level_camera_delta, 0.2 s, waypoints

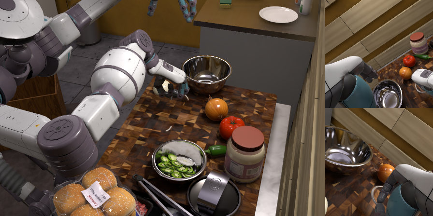R 17 811 1025, 0 100 0, 99 0 -16, 0, tips 24 45 134, 27 67 136, 9 54 81. L 13 557 1178, 0 100 0, -94 0 34, 119, tips 21 14 152, 30 -130 154, 6 -130 154. Camera 920, -2 64 77, 100 2 0

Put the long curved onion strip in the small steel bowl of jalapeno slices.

R501484455500500500500t500504499i501497498m500500500 L500500499500500500500
